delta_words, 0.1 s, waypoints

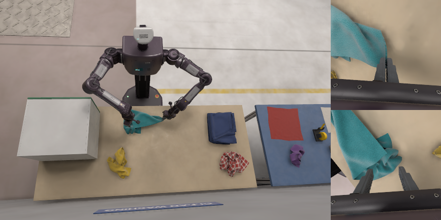R -115 1672 463, 9 100 -3, -37 1 -93, 54. L 174 1776 544, -40 91 -13, 91 41 3, 2. Base. Camera 2686, 10 94 33, 99 -10 0

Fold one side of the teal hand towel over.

R right 8 down 61 away 2 tipnear 1 ccw 2 tipright 2 close 4 L up 1 near 1 tipaway 0 close 2 B500499500
